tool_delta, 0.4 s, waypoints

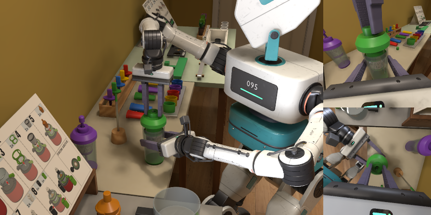R -34 694 1222, 0 100 0, -96 0 29, 38. L -36 809 1225, -58 34 74, 78 0 62, 78. Base. Camera 1663, 0 49 87, 100 1 0

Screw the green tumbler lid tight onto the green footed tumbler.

R499500519500500500492 L500500500500500500492 B500500500
